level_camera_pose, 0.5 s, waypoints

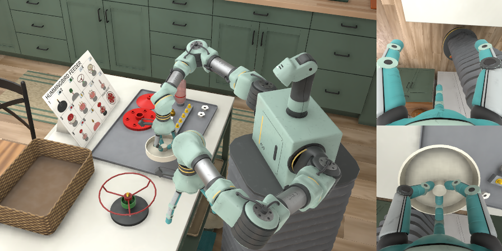R -88 1248 1414, 0 100 0, 56 1 83, 24, tips 0 -20 146, 18 10 146, -17 10 146. L 12 1038 909, 0 100 0, -28 0 96, 142, tips 0 82 147, 71 -41 147, -71 -41 147. Base. Camera 1362, 1 63 78, 100 -1 0
R478812603500600500556501583024t500500500i500500500m500500500 L503759477500600500472500596142t500500500i500500500m500500500 B500500500

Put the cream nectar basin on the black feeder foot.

R468794582500600500498500600009t500514494i483490491m517490491
